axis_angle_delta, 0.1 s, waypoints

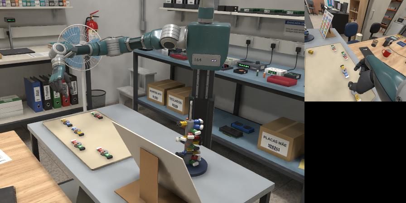R 361 -589 1015, -1 43 -90, 100 3 0, 24, tips 15 19 125, 15 74 125, 6 43 74, -10 40 66, -22 39 59. Base. Camera 1581 106 1457, -92 -22 -33, -24 97 2

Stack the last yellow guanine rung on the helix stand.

position: -0.6 -1.4 -3.9; rotation: -0.26 -0.42 0.87 0.8; gripper: 2.4; thumb: 0.0 0.0 0.0; index: 0.0 0.0 0.0; middle: 0.0 0.0 0.0; ring: 0.0 0.0 0.0; little: 0.0 0.0 0.0
base: 0.0 0.0 0.0
